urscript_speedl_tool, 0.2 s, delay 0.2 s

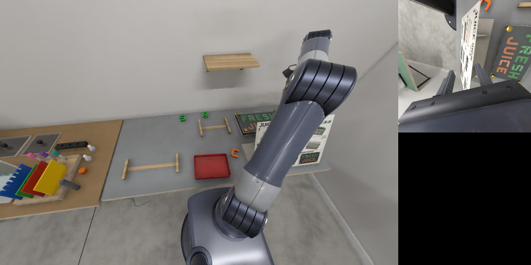R 431 385 463, 10 94 -32, -46 33 82, 50. Base. Head -8 52. Camera 749, 0 79 61, 100 0 0

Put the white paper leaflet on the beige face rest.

speedl(in_tool([-0.122, 0.036, 0.073, 0.10, 0.12, 0.58]), a=5)
rq_move(140)
set_base([0.000, 0.000, 0.00])
set_head([0.00, 0.00])
